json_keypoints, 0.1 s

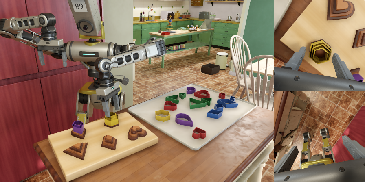R 325 -107 252, 0 0 -100, 0 -100 0, 110. L 481 234 97, 6 17 -98, 95 -31 0, 66. Base. Camera 1271 460 546, -91 -13 -40, -15 99 1
{"right": {"points": [324.9, -106.7, 372.1, 324.9, -41.6, 252.2, 324.8, -171.6, 252.0]}, "left": {"points": [474.4, 214.3, 215.1, 522.2, 220.9, 97.0, 440.0, 247.4, 96.8]}, "base": [0.0, 0.0, 0.000]}

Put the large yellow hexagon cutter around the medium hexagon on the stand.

{"right": {"points": [324.7, -106.3, 372.3, 324.7, -41.3, 252.4, 324.6, -171.3, 252.3]}, "left": {"points": [451.9, 258.8, 231.0, 506.3, 258.7, 112.0, 407.0, 290.7, 112.3]}, "base": [-0.3, 0.0, 0.000]}
